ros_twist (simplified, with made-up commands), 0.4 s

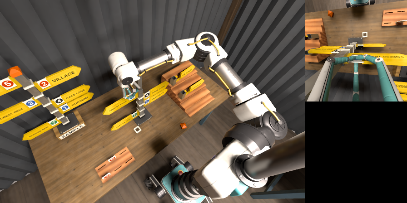R 583 41 339, 4 -15 -99, 52 85 -11, 3, tips 0 -7 199, 6 2 199, -9 5 200. Base. Camera 102 274 1104, 41 -34 -84, -60 -80 3

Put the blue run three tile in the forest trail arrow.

twist: {linear: {x: 0.000, y: 0.000, z: -0.001}, angular: {x: 0.00, y: 0.00, z: 0.00}}
gripper: {position: 0.014}
thumb: {thumb_x: 0.000, thumb_y: -0.018, thumb_z: 0.001}
index: {index_x: 0.015, index_y: 0.011, index_z: 0.001}
middle: {middle_x: -0.013, middle_y: 0.008, middle_z: 0.001}
cmd_vel: {linear: {x: 0.000, y: 0.000}, angular: {z: 0.000}}
